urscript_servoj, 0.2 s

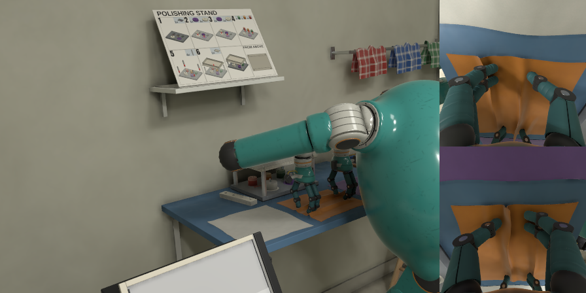R joints 98 47 -87 122 78 -76 -82, 357 -61 17, 0 0 -100, -100 -1 0, 37, tips 0 -28 145, 12 26 146, -12 27 146. L joints 77 56 -67 129 -108 90 88, 349 129 17, -1 0 -100, 100 -1 -1, 49, tips 0 33 146, 12 -33 147, -12 -33 147. Torso joints 427. Base. Camera -725 1092 558, 84 -50 -21, -52 -85 -7
servoj([1.7147, 0.8206, -1.5239, 2.1374, 1.3565, -1.3351, -1.4362]) # right
rq_move(180) # right
set_thumb([0.000, -0.028, 0.145]) # right
set_index([0.012, 0.026, 0.146]) # right
set_middle([-0.012, 0.027, 0.146]) # right
servoj([1.3437, 0.9840, -1.1624, 2.2597, -1.8789, 1.5706, 1.5320]) # left
rq_move(157) # left
set_thumb([0.000, 0.033, 0.146]) # left
set_index([0.012, -0.033, 0.147]) # left
set_middle([-0.012, -0.033, 0.147]) # left
set_torso([0.427])
set_base([0.000, 0.000, 0.0000])

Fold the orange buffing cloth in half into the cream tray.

servoj([1.7116, 0.8189, -1.5268, 2.1338, 1.3521, -1.3324, -1.4377]) # right
set_thumb([0.000, -0.027, 0.146]) # right
set_index([0.012, 0.027, 0.147]) # right
set_middle([-0.012, 0.027, 0.147]) # right
servoj([1.3388, 0.9815, -1.1665, 2.2542, -1.8868, 1.5668, 1.5285]) # left
rq_move(168) # left
set_thumb([0.000, 0.028, 0.145]) # left
set_index([0.012, -0.029, 0.146]) # left
set_middle([-0.012, -0.029, 0.146]) # left
